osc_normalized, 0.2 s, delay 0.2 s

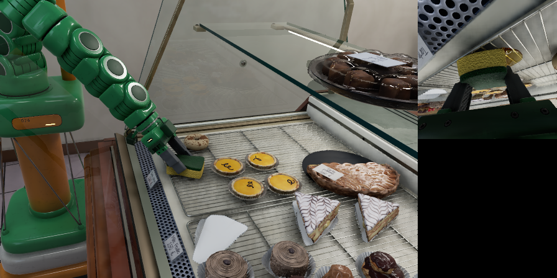R 615 445 36, 35 58 -73, -86 51 0, 54. Camera 1388 239 528, -83 30 -47, 32 95 4

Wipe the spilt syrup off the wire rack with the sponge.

[-0.065, 0.017, -0.003, 0.000, 0.000, -0.019, -0.13]
